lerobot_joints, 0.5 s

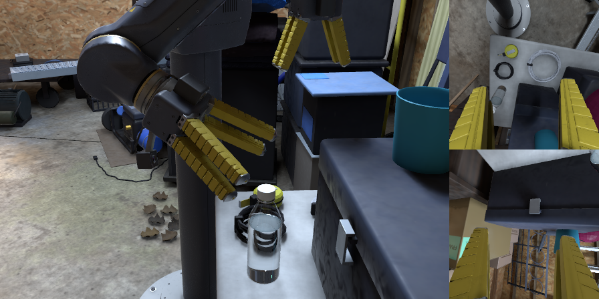R joints 104 -9 124 110 90 122 1, 654 -376 311, 75 44 -50, -51 86 0, 110. L joints 101 15 -94 115 -112 101 -135, 446 -24 347, 0 0 -100, 38 92 0, 110. Camera 1025 -736 571, -70 58 -42, 64 77 0
{"right_j1.pos": 103.8, "right_j2.pos": -9.5, "right_j3.pos": 123.9, "right_j4.pos": 110.2, "right_j5.pos": 90.0, "right_j6.pos": 121.6, "right_j7.pos": 0.5, "right_grip.pos": 100, "left_j1.pos": 101.0, "left_j2.pos": 14.7, "left_j3.pos": -94.4, "left_j4.pos": 114.8, "left_j5.pos": -112.2, "left_j6.pos": 101.3, "left_j7.pos": -134.6, "left_grip.pos": 100}

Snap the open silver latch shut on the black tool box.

{"right_j1.pos": 104.2, "right_j2.pos": -9.3, "right_j3.pos": 123.8, "right_j4.pos": 110.2, "right_j5.pos": 89.3, "right_j6.pos": 121.8, "right_j7.pos": 0.3, "right_grip.pos": 100, "left_j1.pos": 101.1, "left_j2.pos": 14.7, "left_j3.pos": -94.4, "left_j4.pos": 114.8, "left_j5.pos": -112.3, "left_j6.pos": 101.3, "left_j7.pos": -134.6, "left_grip.pos": 100}
